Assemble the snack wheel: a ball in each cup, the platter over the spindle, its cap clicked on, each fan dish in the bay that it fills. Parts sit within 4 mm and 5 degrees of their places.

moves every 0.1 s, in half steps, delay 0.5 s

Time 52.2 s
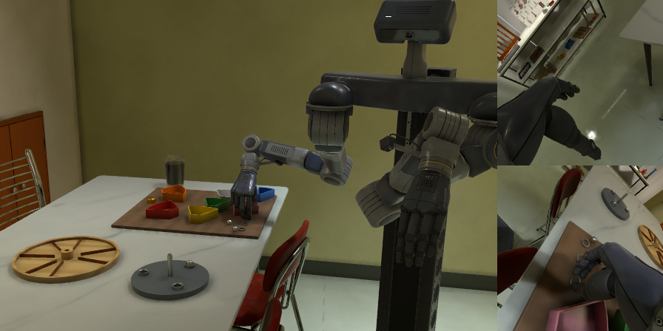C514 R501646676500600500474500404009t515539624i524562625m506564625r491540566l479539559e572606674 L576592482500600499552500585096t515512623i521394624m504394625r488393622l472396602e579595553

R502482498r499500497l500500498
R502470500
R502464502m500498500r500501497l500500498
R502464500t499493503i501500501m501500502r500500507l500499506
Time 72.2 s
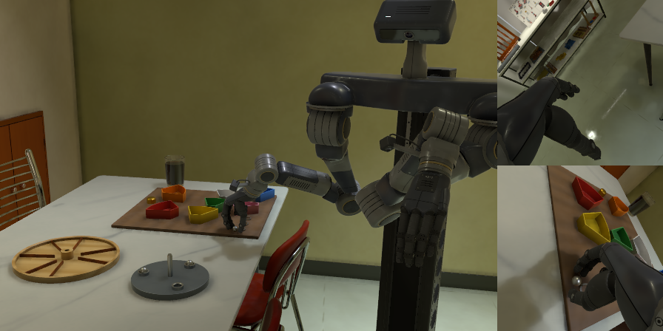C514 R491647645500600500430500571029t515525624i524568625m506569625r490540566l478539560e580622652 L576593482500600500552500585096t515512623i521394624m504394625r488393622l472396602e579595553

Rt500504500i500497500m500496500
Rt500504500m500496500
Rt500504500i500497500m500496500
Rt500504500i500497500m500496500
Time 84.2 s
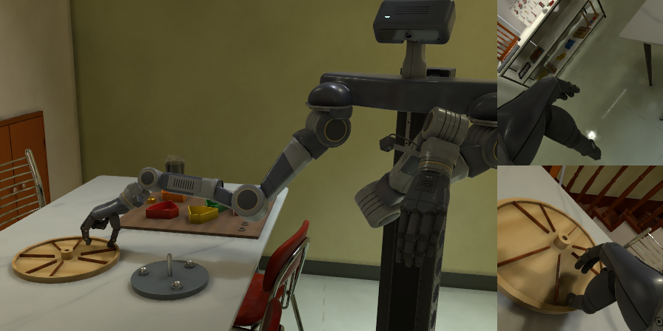C514 R394646613478598497403478487043t515518624i524576625m506577626r490541566l479539559e504612599 L576593482500600500552500585096t515512623i521394624m504394625r488393622l472396602e579595553

R547498533t496491501
R532498525t496491501
R520498516t496491501
R506490504500500498500
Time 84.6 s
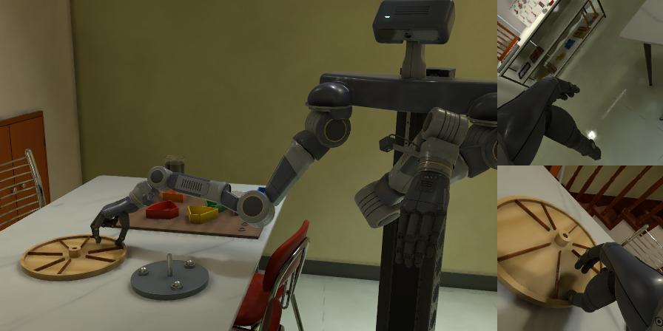C514 R402646619478598497403478487039t517522624i524576625m506577626r490541566l479539559e509617599 L576593482500600500552500585096t515512623i521394624m504394625r488393622l472396602e579595553

R492482492500502494500t496492500
R478474476502506490500
R463470463502508488500t501502500
R451472451502510484500t502505500
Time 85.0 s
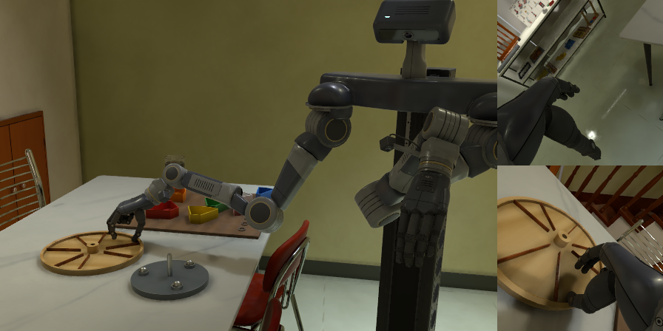C514 R410646625478597497403478487043t516519624i524576625m506577626r490541566l479539559e513620600 L576593482500600500552500585096t515512623i521394624m504394625r488393622l472396602e579595553

R447476445502512482500t503506500
R451484451502510484500
R459492461502508488500
R474496472500506492500
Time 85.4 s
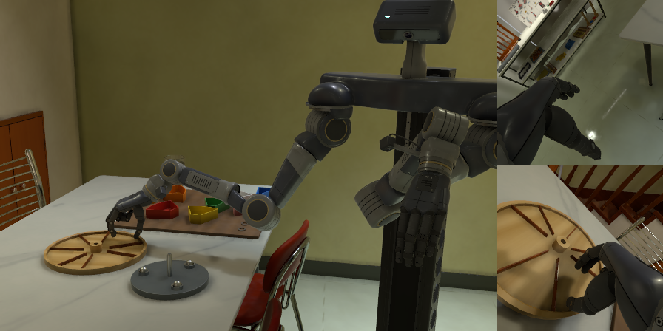C514 R407643622484599498402483490050t512511625i524576625m506577626r490541566l479539559e507615598 L576592482500600499552500585096t515512623i521394624m504394625r488393622l472396602e579595553

R486496484500504496500
R496496492
hold
R502498500500500500500
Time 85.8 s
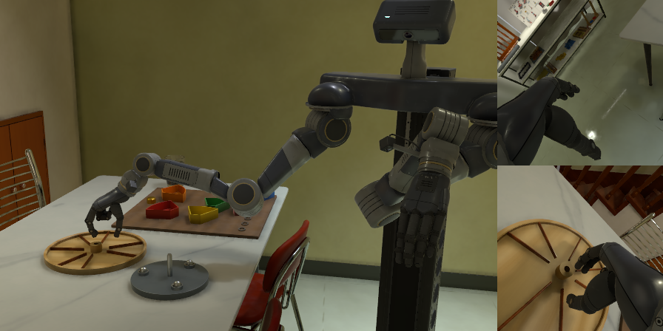C514 R395639611497600500400497497045t515517625i524576625m506577626r490541566l479539559e496602597 L576593481500600500552500585096t515512623i521394624m504394625r488393622l472396602e579595553

hold
hold
R504502502
R506510502500502502500
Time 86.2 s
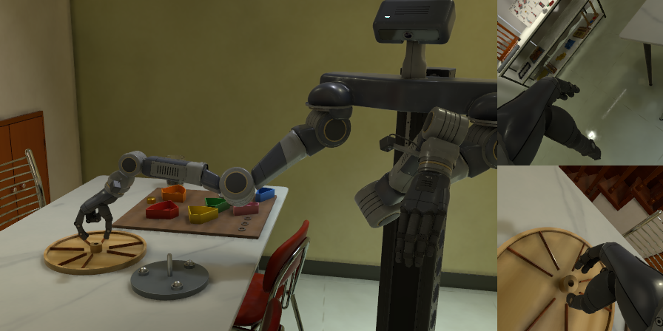C514 R392639608500600500400500500044t515517625i524576625m506577626r490541566l479539559e494599597 L576593482500600500552500585096t515512623i521394624m504394625r488393622l472396602e579595553

R506520502
R504526500
R502524500
R504514500
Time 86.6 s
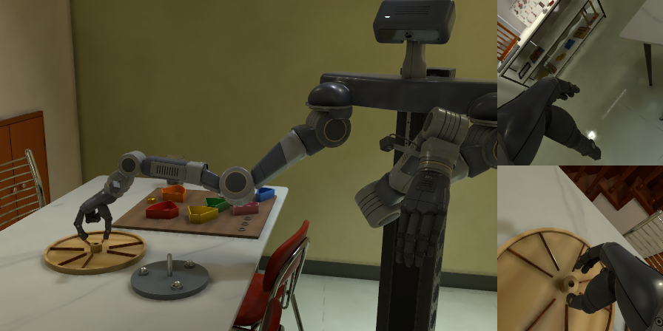C514 R392639608500600500400500500044t515517625i524576625m506577626r490541566l479539559e494599598 L576593482500600500552500585096t515512623i521394624m504394625r488393622l472396602e579595553

R504504502
hold
hold
hold
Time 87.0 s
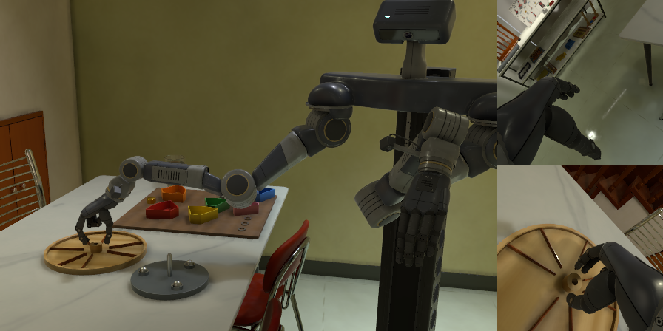C514 R392644608500600500400500501044t515517625i524576625m506577626r490541566l479539559e495601598 L576593482500600500552500585096t515512623i521394624m504394625r488393622l472396602e579595553

R502498500t500505500i500495500m500494500
hold
Rt500505500m500494500
Rt500505500i500496500m500494500
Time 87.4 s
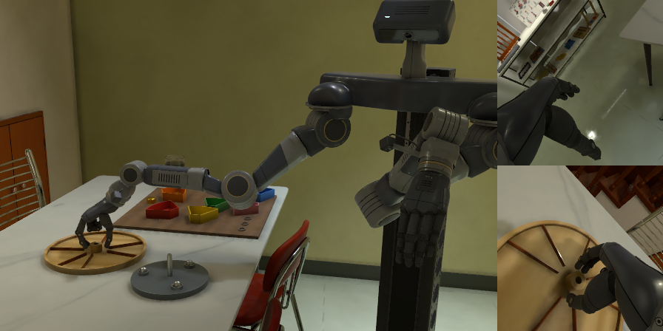C514 R392646608499600500400499501044t515517625i524576625m506577626r490541566l479539559e495601598 L576593482500600500552500585096t515512623i521394624m504394625r488393622l472396602e579595553

Rt500504500i500496500m500494500
Rt500505500i500496501m500494500
Rt500505499i500496500m500499499
Rt500500499i500495500
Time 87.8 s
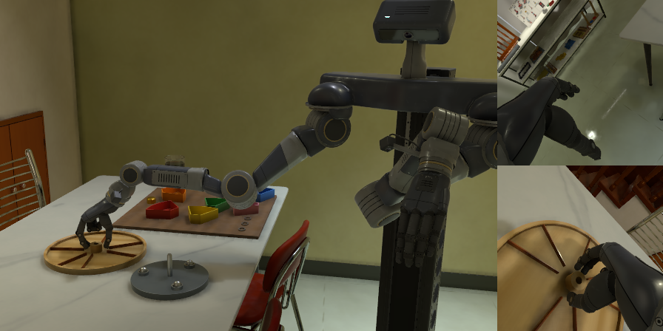C514 R392646608499600500400499501036t515521625i524572625m506572626r490541566l479539559e495601598 L576593482500600500552500585096t515512623i521394624m504394625r488393622l472396602e579595553

Rt500502499i500498499m500498499
Rt501512498i499494499m500492498r500500499l500500499
Rt502522494i498490497m500488496r500500497l500500497
Rt502529491i498486496m499485495l501500497
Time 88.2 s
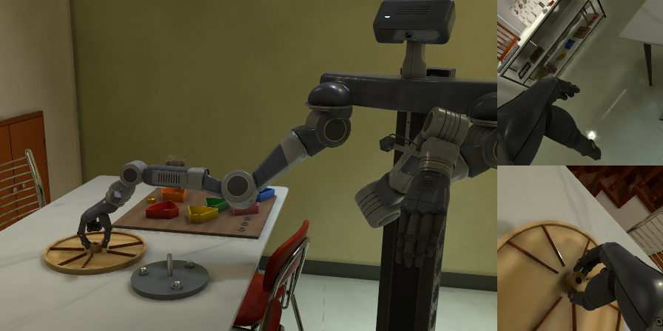C514 R392646608499600500400499501028t515524625i524568626m506567626r490541566l479539559e495601598 L576593482500600500552500585096t515512623i521394624m504394625r488393622l472396602e579595553

R504494500m499486494r500500497
R504486500r499500497l501501498
R502474502m500486494l500500498
R502458502r500500497l500500498
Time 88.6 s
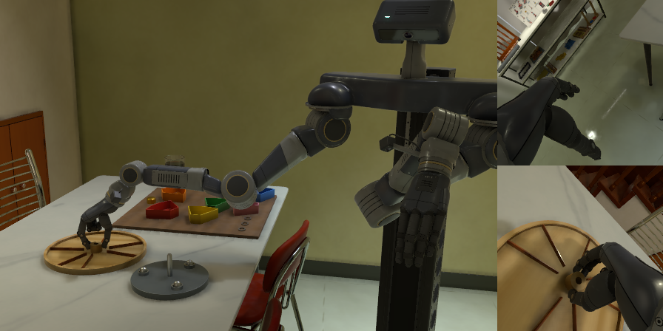C514 R392646608499600500400499501026t515525624i524566626m506566626r490541565l478539559e495601598 L576593482500600500552500585096t515512623i521394624m504394625r488393622l472396602e579595553

R502444502r500501497l500500498
R504432500500500500500
R504432500r500501497l500501498
R502442500e488474490
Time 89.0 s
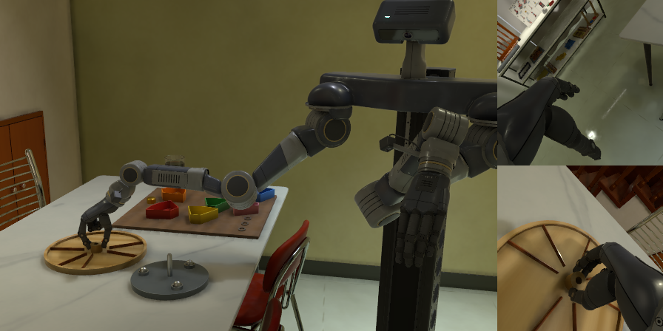C514 R393645608500600500400500501024t515526624i524566625m506566626r490541562l479540556e495601598 L576593482500600500552500585096t515512623i521394624m504394625r488393622l472396602e579595553

R502456500
R504468500r500501499l500501499
R504480502
hold
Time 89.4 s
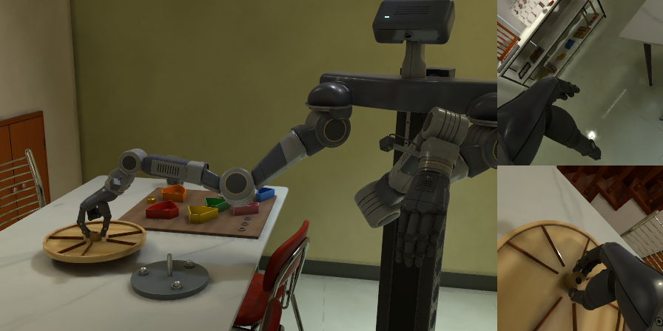C514 R392633608500600500400500501024t515526625i524566625m506566626r490541559l479540553e493597597 L576593482500600500552500585096t515512623i521394624m504394625r488393622l472396602e579595553

hold
hold
R510494494
R518494484500498500500
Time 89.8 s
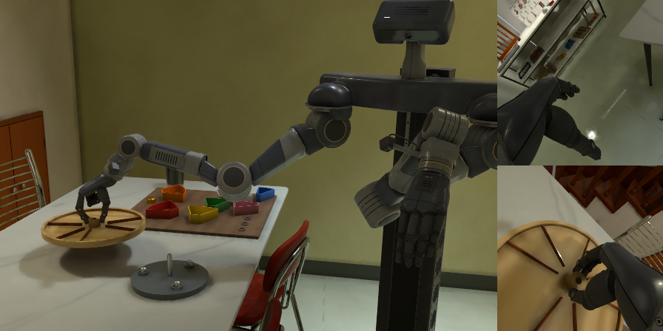C514 R392626608500600500400500501024t515526625i524566625m506566626r490542557l478541552e492594595 L576593482500600500552500585096t515512623i521394624m504394625r488393622l472396602e579595553

R529492465500496500500
R541488449500494500500
R553488435500492500500
R561486425500492500500
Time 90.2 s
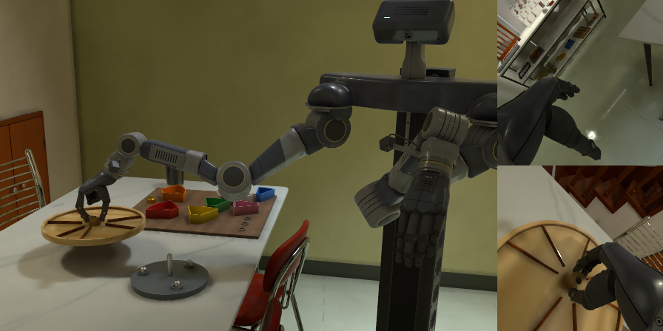C514 R392625608500600500400500501024t515526625i524566625m506566626r490542556l478542551e492595595 L576593482500600500552500585096t515512623i521394624m504394625r488393622l472396602e579595553

R565484421500492500500
R565482421500490500500
R565484421498490500500
R565484421498492498500
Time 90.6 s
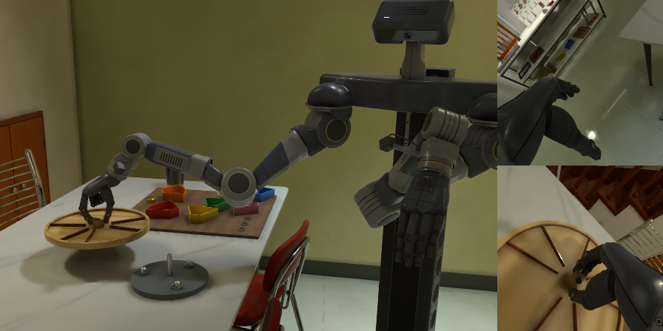C514 R399624599500600500400500497024t515526625i524566625m506566626r490542556l478542551e498600588 L576593482500600499552500585096t515512623i521394624m504394625r488393622l472396602e579595553

R563484421500492498500e541510467
R563484421500490500500e541508467
R565486421500490500500
R565486423500492500500
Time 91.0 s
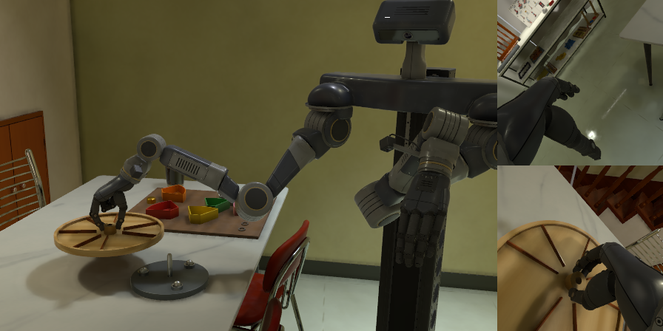C514 R412622581499600500400499490024t515526625i524566625m506566626r490542556l478542551e509607580 L576593482500600500552500585096t515512623i521394624m504394625r488393622l472396602e579595553

R563486423500492500500
R563488421500490498500
R563490421500490500500
R565492421500490500500
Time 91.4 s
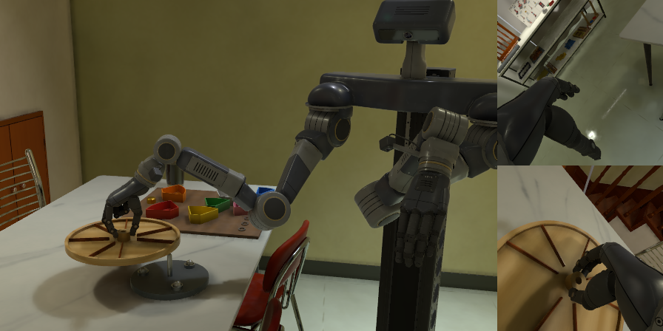C514 R426620563499600500401499484024t515526625i524566625m506566626r490542556l478542551e518609573 L576593482500600500552500585096t515512623i521394624m504394625r488393622l472396602e579595553

R565494421498492500500
R565494421498492500500
R565496421500490500500
R561496423500490500500
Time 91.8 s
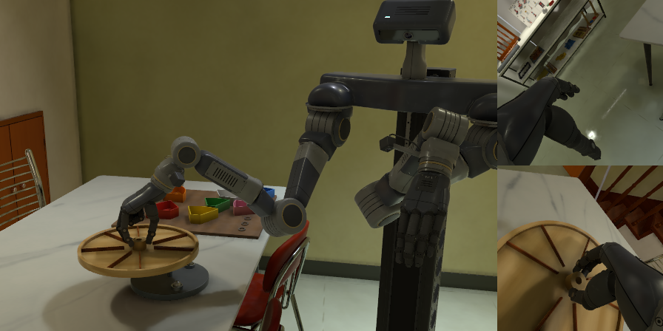C514 R439618545500600500403500477024t515526625i524566625m506566626r490542556l478542551e526611569 L576593482500600500552500585096t515512623i521394624m504394625r488393622l472396602e579595553

R555496433500492500500
R545494447500494500500
R531494463
R520494480498498500500t504528490r499501499l500500499
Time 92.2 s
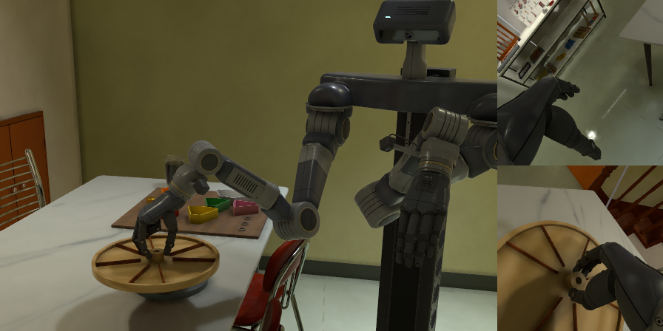C514 R453618526499600499405499470024t515526625i524566625m506566626r490542556l478542551e534612566 L576593482500600500552500585096t515512623i521394624m504394625r488393622l472396602e579595553

R510496492
R504496500
hold
hold
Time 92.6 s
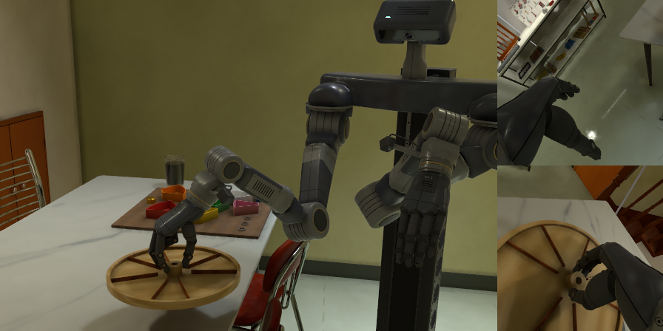C514 R463618512500600500406500465024t515526625i524565625m506566626r490542556l478542551e538610563 L576593481500600500552500585096t515512623i521394624m504394625r488393622l472396602e579595553

B498499495
B491496482
B482493464
Rt502527490i498486495 B474490450
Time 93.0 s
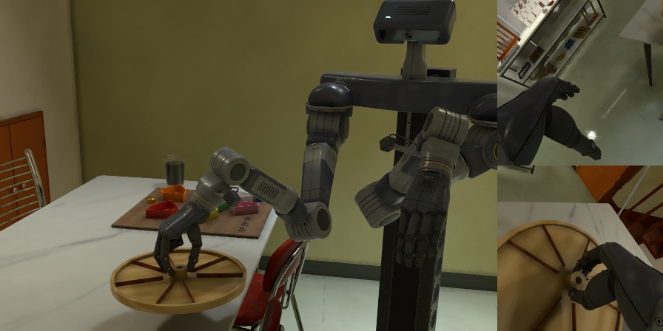C514 R465618510500600499407499464024t516527624i524566626m506566626r490543556l478542551e538610563 L576593482500600500552500585096t515512623i521394624m504394625r488393622l472396602e579595553

B471489444
B473490447
B478492456
B486495472
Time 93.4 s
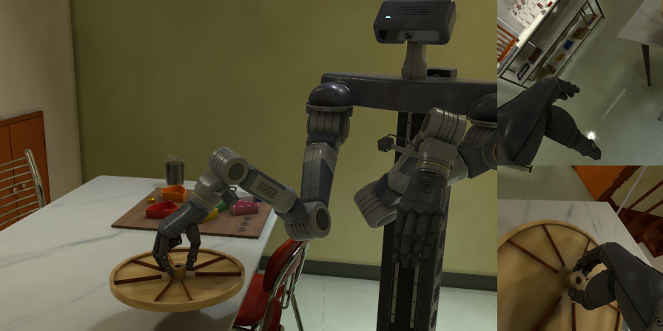C514 R462618517499600500405499468024t516527624i524566626m506566626r490543556l478542551e537610571 L572593484500600500555500583096t515512623i521394624m504394625r488393622l472396602e577595560

hold
hold
hold
hold
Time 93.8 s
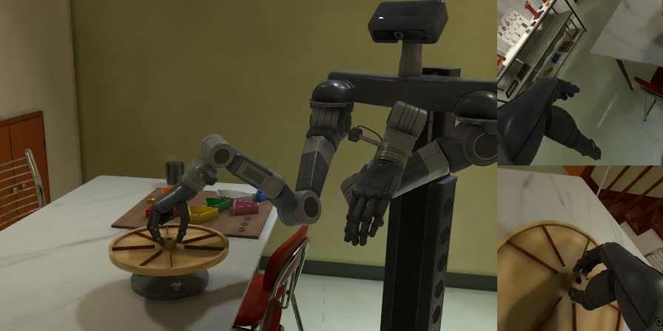C514 R453617558499600499401499484024t516527624i524566625m506566626r490543556l478542551e535610596 L556592508500600499568501573096t515512623i521394624m504394625r488393622l472396602e573595578

R504492510500500500500
hold
hold
hold
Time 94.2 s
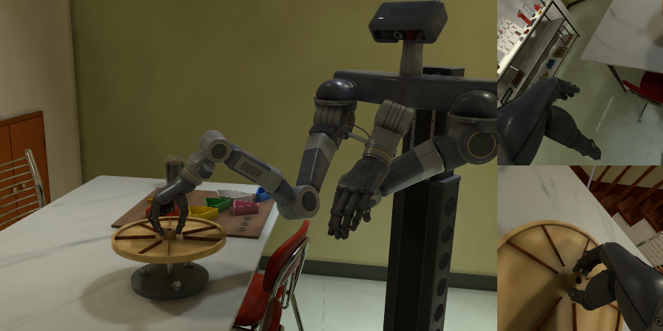C514 R452618563500600499401499487024t516527624i524566625m506566626r490543556l478542551e535610598 L553593509500600500571500571096t515512623i521394624m504394625r488393622l472396602e572595579

R502500498502498500500
R502504498
R502510500502498502500
R502516502
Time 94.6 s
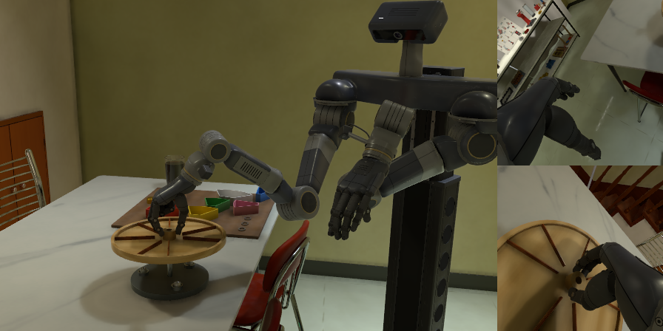C514 R452617565500600499401500487024t516527624i524566625m506566626r490543556l478542551e535610598 L553592511500600499571501571096t515512623i521394624m504394625r488393622l472396602e572595580

R502514500
R504508500
hold
hold
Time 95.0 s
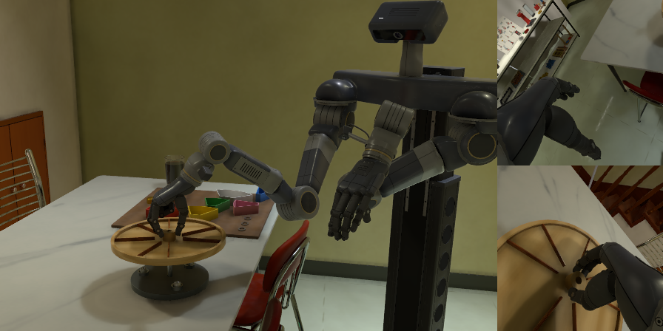C514 R452619564500600501401500486024t516527624i524566625m506566626r490543556l478542551e535611599 L553593510500600500571500571096t515512623i521394624m504394625r488393622l472396602e572595580

R502494500 L504498502
hold
R502496502
R502500504
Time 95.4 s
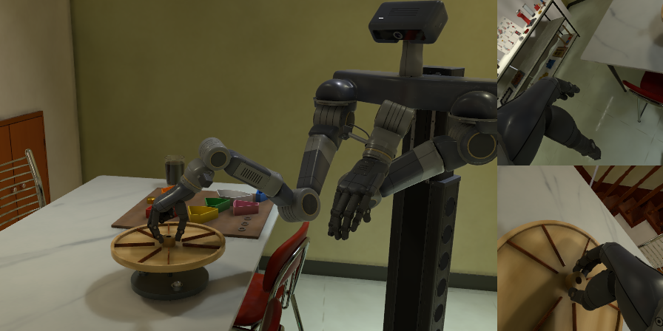C514 R452623564499600501401499485024t516527624i524566625m506566626r490543556l478542551e536612600 L553593510500600500571500571096t515512623i521394624m504394625r488393622l472396602e572595580

R502506506
R502514504t501527491m500487495
R502518502
R502516502
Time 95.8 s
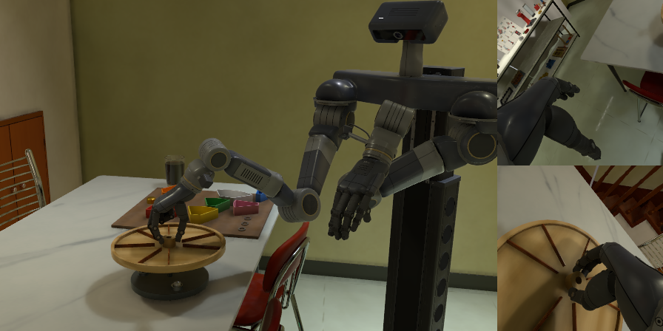C514 R451622564499600501401499485024t516527624i524566625m506566626r490543556l478542551e536612600 L554593510500600500571500571096t515512623i521394624m504394625r488393622l472396602e572595580

R502510500
hold
hold
hold
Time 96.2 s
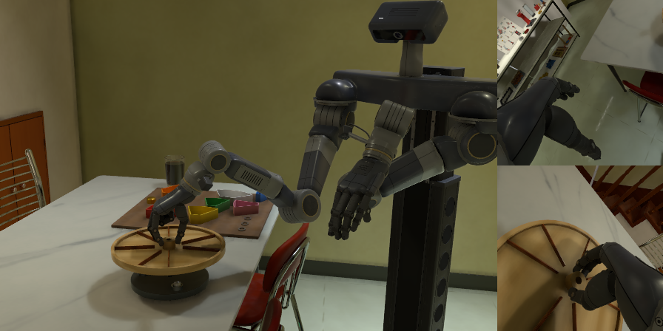C514 R451625565499600501401499485024t515527624i524566625m506566626r490543556l478542551e537614601 L553592510500600500571500571096t515512623i521394624m504394625r488393622l472396602e572595580

R504500502498502500500
R504506502t504527490m499486494
R502514500
R502522500
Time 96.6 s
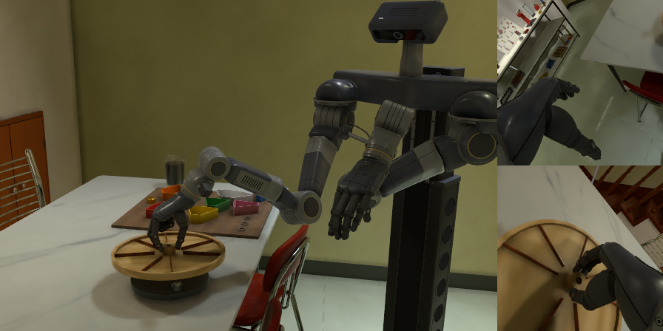C514 R451628564499600501401499485024t514526624i524565625m507566626r490543556l478542551e537615602 L553592510500600500571500571096t515512623i521394624m504394625r488393622l472396602e572595580

R502526502
R504524502
R504516500
R502508500
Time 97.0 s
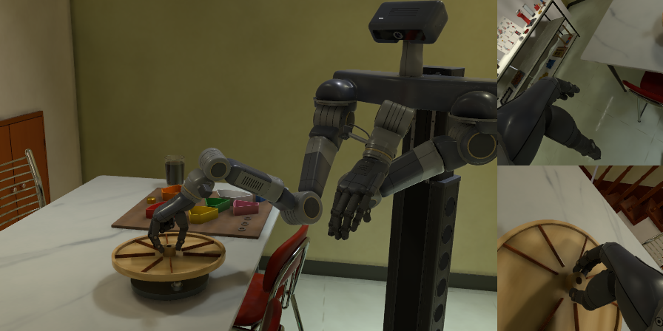C514 R451630565499600500401499486024t514527624i524565625m507566626r490543556l478542551e538616602 L553593510500600500571500571096t515512623i521394624m504394625r488393622l472396602e572595580

R502500500
hold
hold
hold
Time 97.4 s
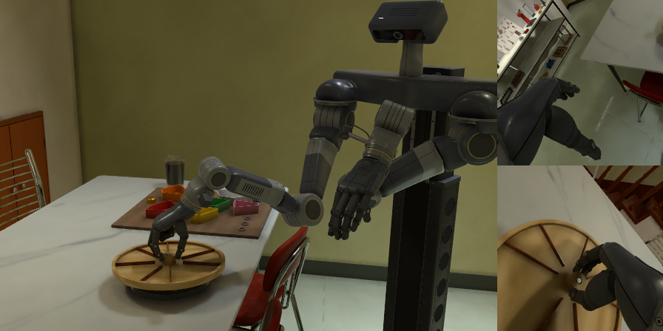C514 R451636565499600500401499486024t515527624i524565625m507566626r490543556l478542551e539618604 L553593510500600500571500571096t515512623i521394624m504394625r488393622l472396602e572595580

hold
hold
R502498502t502514496i499493498m500493497
Rt501500500i500499500m500499500
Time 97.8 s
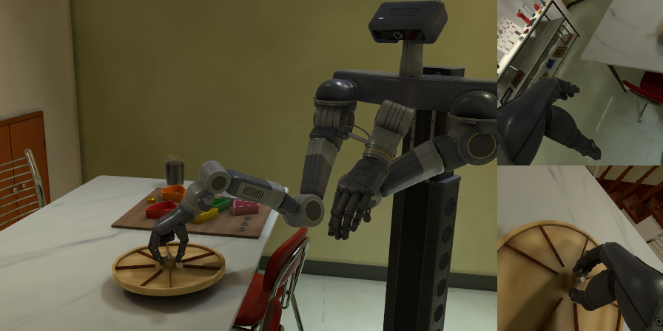C514 R451637564499600500401499486024t515527624i524565625m507566626r490543556l478542551e540618604 L554592510500600500571500571096t515512623i521394624m504394625r488393622l472396602e572595580

Rt500499500i500502500m500502500
Rt500498500i500503500m500503500
Rt500497500i500504500m500504500
Rt500493500i500508500m500508500r500499502l500499501
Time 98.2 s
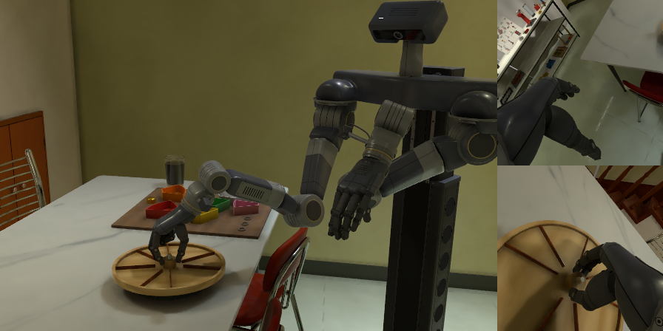C514 R451637564499600500401499486024t515526624i524565625m507566626r490543556l478542551e540618604 L553593510500600500571500571096t515512623i521394624m504394625r488393622l472396602e572595580

Rt500493500i499508500m500508500r501497503l501498505
Rr500499505l501499504
Rt500498500r500499504l501498504
Rr500501505l501499504
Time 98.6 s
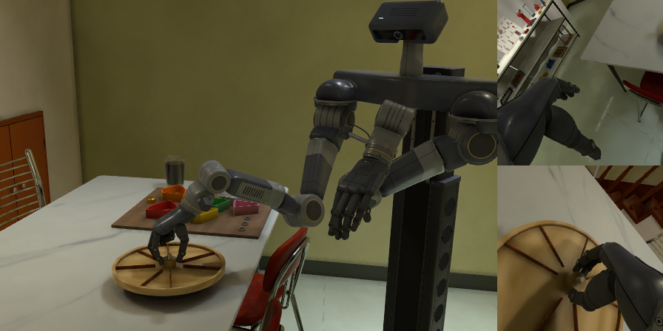C514 R451637565499600500401499486030t515524624i525568625m507569626r490543556l478542551e539618604 L554592510500600500571500571096t515512623i521394624m504394625r488393622l472396602e572595580

R504494500r500499505l501499504
R504484500m500499499r500499504l500501503
R500472506r500500502l500500502
R496464516500502500500r500500501l500500501
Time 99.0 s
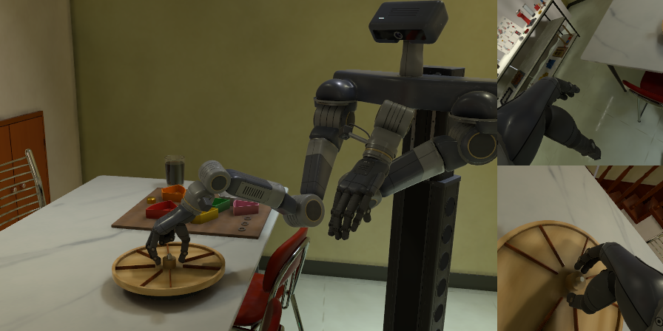C514 R451637565499600500401499486044t515517624i524576625m507577626r490541560l478540554e539618604 L554593510500600500571500571096t515512623i521394624m504394625r488393622l472396602e572595580

R493468534500504500500r500500501
R489480554500506500500
R483492574500510500500
R478498590500512500500
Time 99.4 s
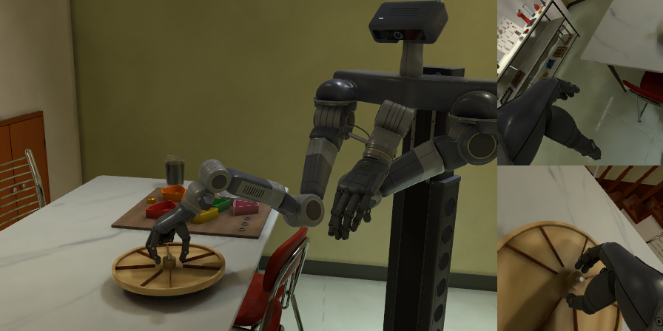C514 R451635565499600500401499486045t515517624i524576625m507577625r490540565l479539559e539617604 L554593510500600500571500571096t515512623i521394624m504394625r488393622l472396602e572595580

R476498598500512500500
R476498602500512500500
R476498600502512500500
R476498600502514500500
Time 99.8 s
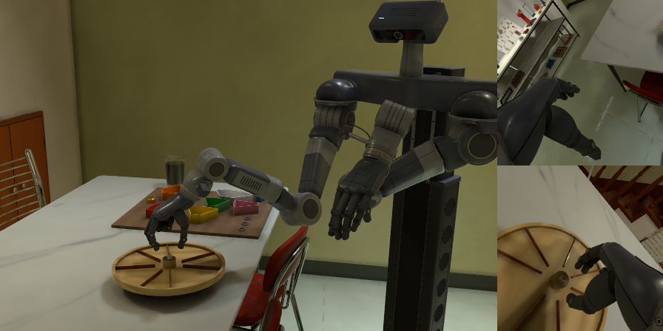C514 R449629574499600500401499490045t515517624i524576625m507576625r490540566l478539560e537617606 L554593510500600500571500571096t515512623i521394624m504394625r488393622l472396602e572595580

R476498600500514500500
R476498600500512500500
R474498600500512500500e474494514
R474498600500512502500e472490514
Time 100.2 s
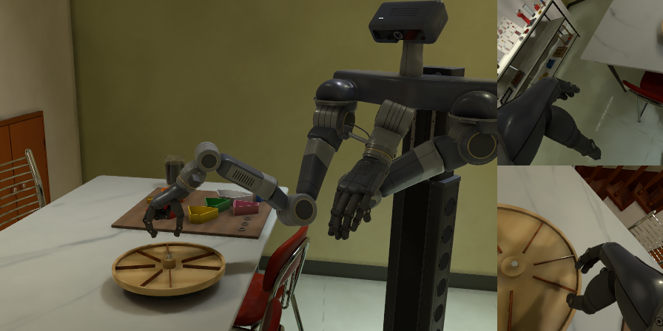C514 R443629596499600500400499499045t515517624i524576625m507576625r490540566l478539560e534619611 L554592510500600500571500571096t515512623i521394624m504394625r488393622l472396602e572595580

R476498600500512502500
R478496600500514500500
R476498600502514500500
R476498600502512500500
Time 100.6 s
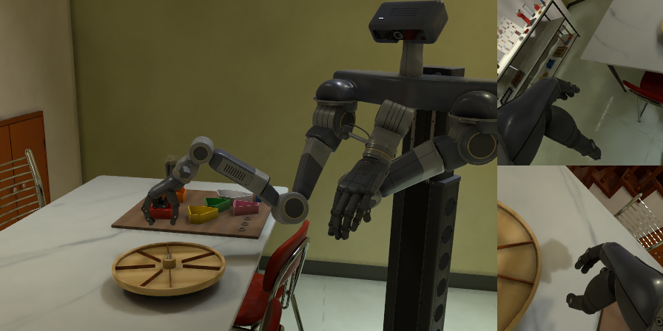C514 R438629618500600500400500509045t515517624i524576625m507576625r490540566l478539560e528619616 L554592510500600500571500571096t515512623i521394624m504394625r488393622l472396602e572595580

R476498600500512500500
R476496598500514502500
R476496600500514502500
R478496600500512500500
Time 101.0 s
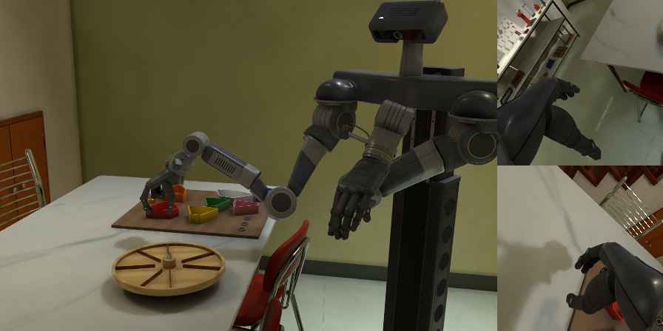C514 R432629641500600500402500520045t515517624i524576625m507576625r490540566l478539560e521616621 L553592510500600500571500571096t515512623i521394624m504394625r488393622l472396602e572595580

R476496600502512500500
R476498598502514502500
R476498598500514502500
R476498600500512502500
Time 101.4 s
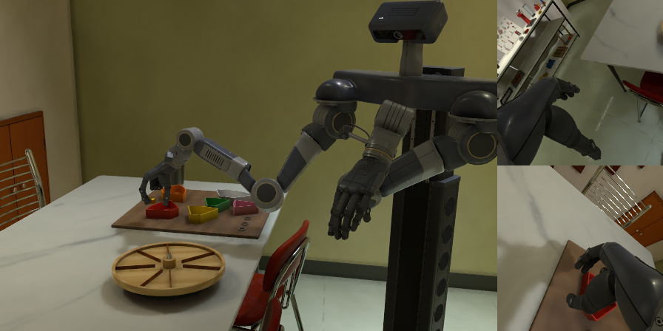C514 R426629664500600500404500529045t515517624i524576625m507576625r490540566l478539560e512612629 L553592510500600500571500571096t515512623i521394624m504394625r488393622l472396602e572595580

R478504598502512502500
R478514594502512500500
R479524582500510500500
R485534564500508502500
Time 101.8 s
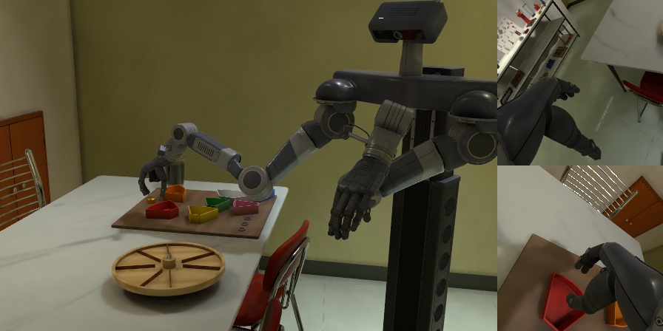C514 R420629686500600500408500539045t515517624i524576625m507576625r490540566l478539560e504605640 L553592510500600500571500571096t515512623i521394624m504394625r488393622l472396602e572595580

R491534542502506502500
R496524522
R500512508500502502500
hold
